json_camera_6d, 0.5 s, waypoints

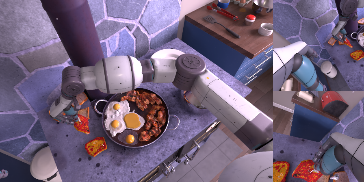R -301 134 808, 18 57 80, -97 26 3, 0, tips 22 44 153, 35 61 154, 10 61 154. L -347 284 451, 7 59 81, 56 64 -52, 119, tips 21 14 152, 30 -130 154, 6 -130 154. Base. Camera 839, -7 -59 -80
{"right": {"position": [-0.301, 0.134, 0.808], "rotation": [0.190, 0.780, -0.597, -0.965, 0.259, 0.032], "gripper": 0.000, "thumb": [0.022, 0.044, 0.153], "index": [0.035, 0.061, 0.154], "middle": [0.010, 0.061, 0.154]}, "left": {"position": [-0.347, 0.284, 0.451], "rotation": [0.825, -0.490, 0.283, 0.561, 0.644, -0.521], "gripper": 0.119, "thumb": [0.021, 0.014, 0.152], "index": [0.030, -0.130, 0.154], "middle": [0.006, -0.130, 0.154]}, "base": [0.000, 0.000, 0.000]}

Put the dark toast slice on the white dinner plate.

{"right": {"position": [-0.169, 0.038, 0.839], "rotation": [-0.380, 0.755, -0.534, -0.899, -0.164, 0.407], "gripper": 0.000, "thumb": [0.024, 0.066, 0.145], "index": [0.031, 0.051, 0.150], "middle": [0.008, 0.052, 0.149]}, "left": {"position": [-0.347, 0.284, 0.451], "rotation": [0.825, -0.489, 0.284, 0.561, 0.643, -0.521], "gripper": 0.119, "thumb": [0.021, 0.014, 0.152], "index": [0.030, -0.130, 0.154], "middle": [0.006, -0.130, 0.154]}, "base": [0.000, 0.000, 0.000]}
